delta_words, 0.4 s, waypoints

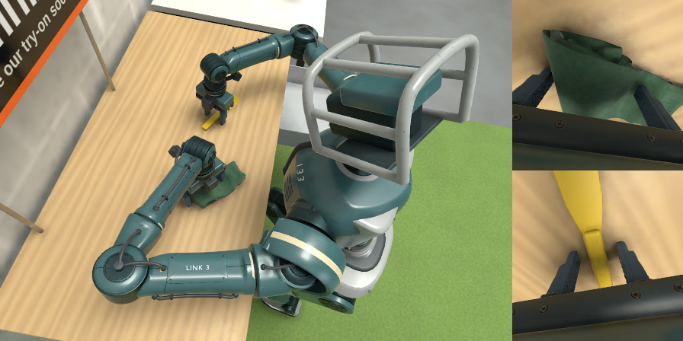R -55 838 649, -1 100 -1, 82 0 -57, 52. L -70 834 382, 1 100 0, 72 -1 69, 110. Base. Camera 1002, 8 88 48, 100 -9 0

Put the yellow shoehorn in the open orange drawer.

R down 1 tipaway 0 close 40 L left 1 down 3 near 1 tipaway 0 close 15 B500500500
